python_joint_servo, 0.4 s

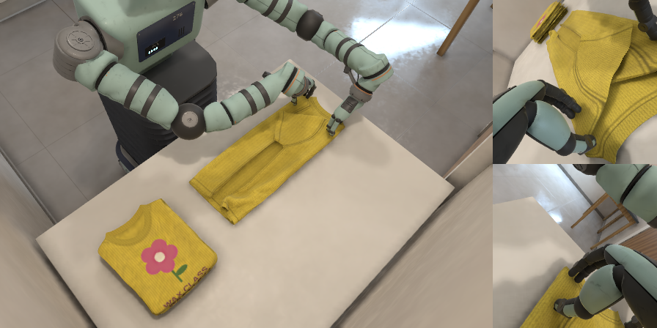R joints 86 -2 -61 66 88 -69 7, 434 257 25, 0 2 -100, 1 100 2, 35, tips 12 15 104, 18 63 105, 4 63 105. L joints 54 45 -15 75 121 -112 -28, 576 261 24, -1 1 -100, -8 100 1, 36, tips 13 -15 104, 17 -63 105, 4 -64 105. Torso joints 157. Base. Camera 861 -428 996, -33 36 -87, 69 73 4
right.servo_j([1.493, -0.029, -1.067, 1.155, 1.538, -1.200, 0.116])
right.gripper.move(0.035)
right.move_thumb(0.012, 0.015, 0.104)
right.move_index(0.018, 0.063, 0.105)
right.move_middle(0.004, 0.063, 0.105)
left.servo_j([0.935, 0.794, -0.259, 1.314, 2.112, -1.956, -0.481])
left.gripper.move(0.036)
left.move_thumb(0.013, -0.015, 0.104)
left.move_index(0.017, -0.063, 0.105)
left.move_middle(0.004, -0.064, 0.105)
torso.move(0.157)
base.move(0.000, 0.000, 0.000)

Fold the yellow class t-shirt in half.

right.servo_j([1.497, -0.028, -1.085, 1.141, 1.556, -1.175, 0.085])
right.gripper.move(0.036)
right.move_thumb(0.013, 0.015, 0.104)
right.move_middle(0.004, 0.064, 0.105)
left.servo_j([0.936, 0.785, -0.258, 1.300, 2.111, -1.963, -0.513])
left.move_middle(0.004, -0.063, 0.105)
